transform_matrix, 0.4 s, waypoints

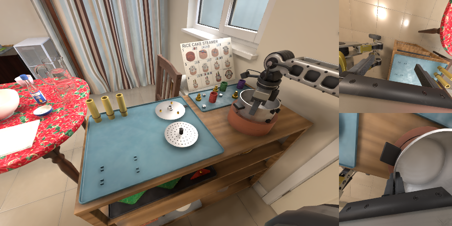R 397 -518 117, 0 -1 -100, 50 -86 1, 3. L 332 241 273, 0 0 -100, 100 -4 0, 110. Base. Head -22 40. Camera 119 -31 479, 71 -28 -65, -37 -93 0
right matrix: 0.865 0.502 0.003 0.397 0.502 -0.865 -0.008 -0.518 -0.002 0.009 -1.000 0.117; gripper: 0.003
left matrix: 0.044 0.999 -0.003 0.332 0.999 -0.044 0.001 0.241 0.001 -0.003 -1.000 0.273; gripper: 0.110
base: 0.000 0.000 0.000
head: -0.376 0.704

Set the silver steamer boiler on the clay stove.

right matrix: 0.865 0.502 0.006 0.397 0.502 -0.865 -0.016 -0.517 -0.003 0.017 -1.000 0.111; gripper: 0.000
